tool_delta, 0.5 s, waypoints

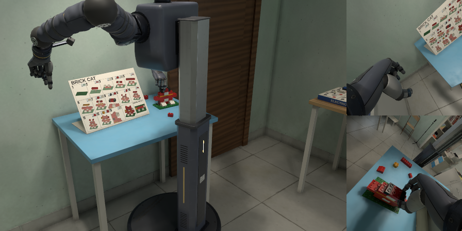R -78 613 1892, 0 100 0, 52 1 -85, 15, tips 16 25 124, 16 66 125, 7 45 63, -10 43 56, -22 42 51. L -499 349 1161, 0 100 0, 58 0 -81, 31, tips 15 -15 124, 15 -78 125, 6 -43 74, -10 -40 66, -21 -40 59. Base. Camera 722, 0 39 92, 100 1 0

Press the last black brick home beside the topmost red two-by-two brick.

R500500508500500501485t502518495i502483495m500500500r500500500l500500500 L500500500500500500501t500500500i500500500m500500500r500500500l500500500 B500500500
